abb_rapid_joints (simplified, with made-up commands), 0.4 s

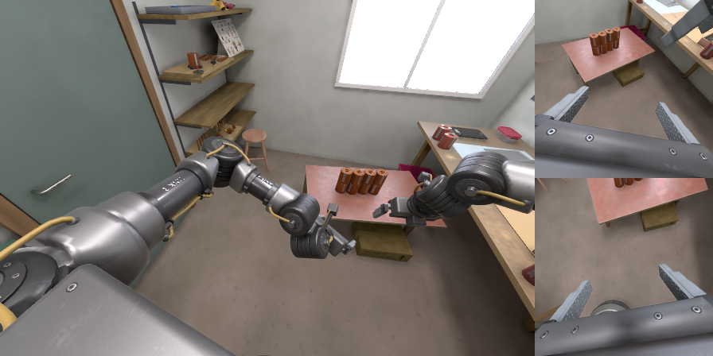R joints 97 26 -111 93 -57 -14 139, 646 -179 226, 41 10 -91, 27 -96 2, 110. L joints 78 12 -108 109 -42 -67 136, 550 -18 181, 75 -30 -59, -42 -90 -7, 110. Torso joints 926. Base. Camera 125 34 740, 68 31 -67, 41 -91 0
T_ROB_R: MoveAbsJ [97.1,26.2,-110.5,92.6,-57.0,-14.4,139.2], v10, fine, tool0;
T_ROB_R: g_MoveTo 110.0;
T_ROB_L: MoveAbsJ [78.2,11.6,-108.2,109.1,-41.7,-66.9,135.7], v10, fine, tool0;
T_ROB_L: g_MoveTo 110.0;
Set_torso [925.5];
Set_base [0.0,0.0,0.0];

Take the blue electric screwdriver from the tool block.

T_ROB_R: MoveAbsJ [97.0,26.1,-110.5,92.1,-56.9,-14.2,139.0], v300, fine, tool0;
T_ROB_L: MoveAbsJ [78.4,11.6,-108.5,108.8,-41.0,-66.6,135.4], v300, fine, tool0;
Set_base [-110.1,-0.2,0.2];
